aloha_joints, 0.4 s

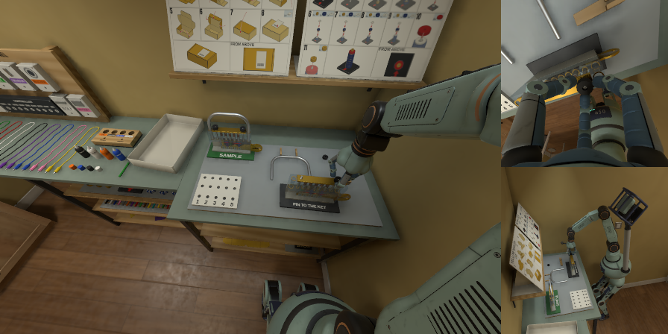R joints 8 7 116 2 49 133, 391 -57 177, 1 0 -100, -80 -61 -1, 28, tips 0 -22 146, 19 12 146, -18 11 146. Torso joints 274. Base. Camera 46 217 665, 60 6 -80, 10 -100 0
[0.146, 0.115, 2.018, 0.028, 0.861, 2.328, 0.19, 0.000, -0.022, 0.146, 0.019, 0.012, 0.146, -0.018, 0.011, 0.146, 0.274, 0.000, 0.000, 0.000]

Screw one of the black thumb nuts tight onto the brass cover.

[0.145, 0.114, 2.019, 0.026, 0.860, 1.412, 0.23, 0.000, -0.024, 0.146, 0.021, 0.012, 0.146, -0.021, 0.013, 0.146, 0.274, 0.000, 0.000, 0.000]
